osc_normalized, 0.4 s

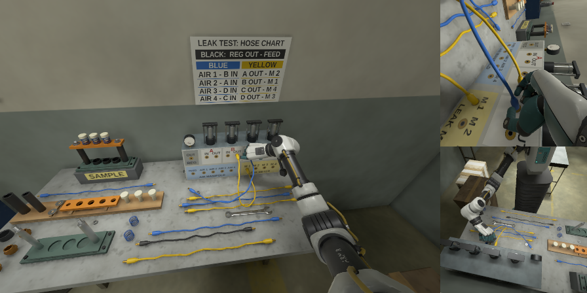R 629 -422 988, 69 -15 -70, 26 97 5, 14, tips 17 27 106, 17 67 108, 6 44 74, -10 40 66, -21 39 59. Base. Head -22 33. Camera 85 -39 1498, 76 -31 -56, -38 -93 0

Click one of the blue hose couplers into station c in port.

[0.000, 0.009, 0.005, 0.000, 0.000, 0.000, 0.86, -0.004, 0.032, 0.000, 0.001, -0.030, 0.000, 0.000, 0.000, 0.000, 0.000, 0.000, 0.000, 0.000, 0.000, 0.000, -0.002, 0.001, 0.000, 0.000, 0.000]
